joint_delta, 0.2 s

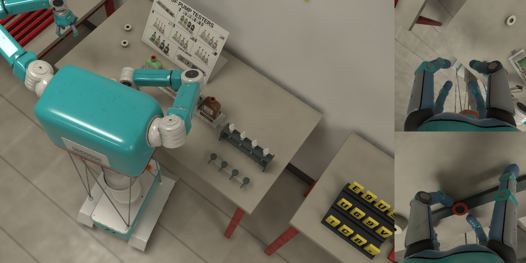R joints 71 9 -89 100 67 -80 -79, 275 40 10, 0 1 -100, -100 -9 0, 37, tips 0 -25 111, 90 0 114, 0 25 111, -90 0 114. L joints 77 93 -62 125 -73 91 36, 350 362 279, -1 1 -100, 97 -24 -1, 50, tips 0 31 123, 32 0 123, 0 -32 123, -31 0 123. Torso joints 473. Base. Camera -539 -561 1796, 40 13 -91, 39 -92 4

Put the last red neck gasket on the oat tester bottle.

R500500500500500500500495t500504500i506500495m500496500r494500494 L500500500500500500500501t500500500i500500500m500499500r499500500 B500500500
